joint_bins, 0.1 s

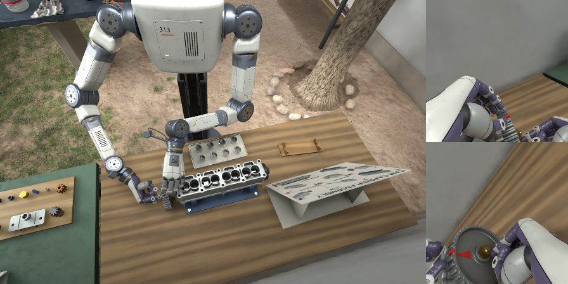R joints 26 39 -54 79 124 -23 24, 553 -93 81, -1 99 -13, 87 -5 -49, 0, tips 21 44 80, 17 51 126, 6 44 75, -10 40 66, -23 38 59. L joints 21 4 -51 103 -28 -68 73, 553 -63 174, 45 -28 -85, -89 -21 -40, 13, tips 15 -33 124, 21 -61 126, 4 -61 125, -12 -62 122, -28 -64 109. Torso joints 825. Base. Camera 795 109 950, -49 1 -87, 0 100 1

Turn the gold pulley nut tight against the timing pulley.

128 130 127 132 127 130 130 0 128 128 128 128 127 127 128 128 128 128 128 128 128 128 128 128 128 128 128 128 128 128 59 128 128 128 128 128 128 128 128 128 128 128 128 128 128 128 128 128 128 128
